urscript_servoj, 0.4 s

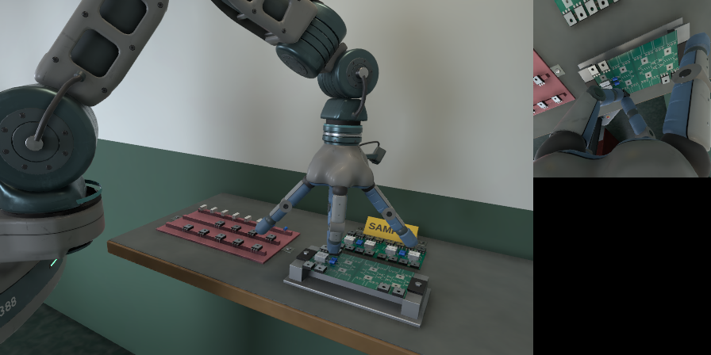R joints -8 -11 27 99 6 55 115, 603 128 84, -2 -7 -100, -19 -98 7, 1, tips 0 -10 158, 119 0 143, 0 11 158, -119 0 143. Torso joints 558. Base. Camera 455 -417 341, 6 96 -27, 100 -6 3
servoj([-0.1396, -0.1901, 0.4735, 1.7363, 0.1044, 0.9683, 2.0102])
rq_move(253)
set_thumb([0.000, -0.010, 0.158])
set_index([0.119, 0.000, 0.143])
set_middle([0.000, 0.011, 0.158])
set_ring([-0.119, 0.000, 0.143])
set_torso([0.558])
set_base([0.000, 0.000, 0.0000])

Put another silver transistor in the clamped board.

servoj([-0.1198, -0.0758, 0.6060, 1.5500, 0.1030, 1.0244, 2.2388])
rq_move(255)
set_thumb([0.000, -0.006, 0.156])
set_index([0.119, 0.000, 0.142])
set_middle([0.000, 0.006, 0.156])
set_ring([-0.119, 0.000, 0.142])
set_base([0.000, 0.000, 0.0001])
